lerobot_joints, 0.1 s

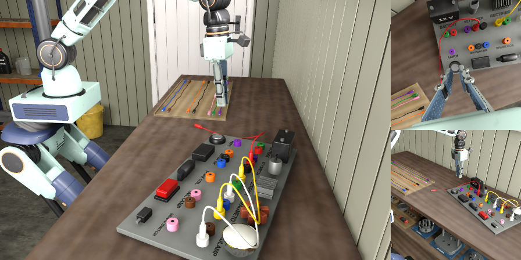R joints -7 40 -37 75 26 66 -16, 615 -161 165, 11 -2 -99, -28 -96 -1, 19. Torso joints 267. Base. Camera 614 -1035 446, -8 91 -40, 100 9 0
{"j1.pos": -6.8, "j2.pos": 40.0, "j3.pos": -37.0, "j4.pos": 75.5, "j5.pos": 26.2, "j6.pos": 66.2, "j7.pos": -15.6, "grip.pos": 14, "t1.pos": 266.7, "forward.pos": 0.0, "left.pos": 0.0, "turn_left.pos": 0.0}

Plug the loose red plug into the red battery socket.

{"j1.pos": -6.0, "j2.pos": 46.4, "j3.pos": -36.3, "j4.pos": 64.7, "j5.pos": 26.3, "j6.pos": 81.6, "j7.pos": -5.2, "grip.pos": 13, "t1.pos": 266.7, "forward.pos": 0.1, "left.pos": -0.1, "turn_left.pos": 0.0}
